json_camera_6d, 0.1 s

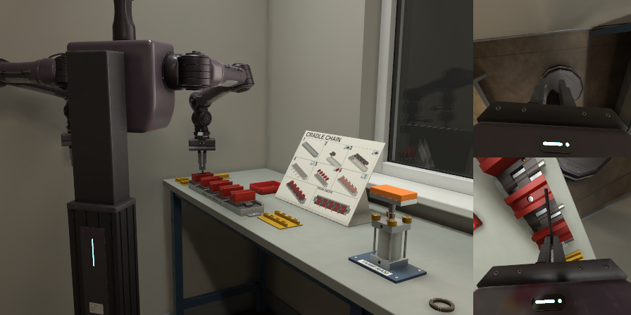R -146 40 1902, 0 99 16, -100 2 -9, 4. L -635 22 1783, 0 99 17, 95 -5 31, 26. Base. Camera 471, 0 -98 -17
{"right": {"position": [-0.146, 0.040, 1.902], "rotation": [0.095, 0.163, -0.982, -0.996, 0.016, -0.093], "gripper": 0.004}, "left": {"position": [-0.635, 0.022, 1.783], "rotation": [-0.312, -0.162, 0.936, 0.950, -0.049, 0.308], "gripper": 0.026}, "base": [0.000, 0.000, 0.000]}

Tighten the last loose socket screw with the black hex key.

{"right": {"position": [-0.146, 0.039, 1.903], "rotation": [0.521, 0.137, -0.842, -0.853, 0.089, -0.514], "gripper": 0.000}, "left": {"position": [-0.635, 0.022, 1.783], "rotation": [-0.311, -0.162, 0.936, 0.950, -0.049, 0.308], "gripper": 0.026}, "base": [0.000, 0.000, -0.001]}
